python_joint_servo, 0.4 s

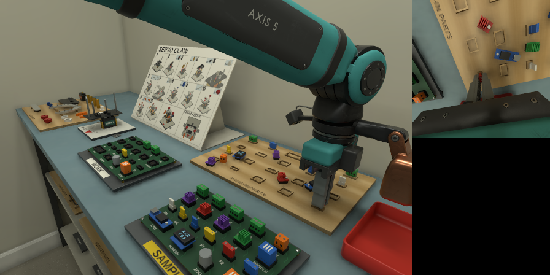R joints 31 12 99 0 69 73, 661 -355 30, 0 0 -100, 97 -24 0, 6. Camera 216 -405 313, 77 52 -38, 56 -83 0
arm.servo_j([0.535, 0.208, 1.731, 0.001, 1.201, 1.275])
arm.gripper.move(0.006)

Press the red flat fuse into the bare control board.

arm.servo_j([0.532, 0.192, 1.699, 0.001, 1.248, 1.278])
arm.gripper.move(0.000)
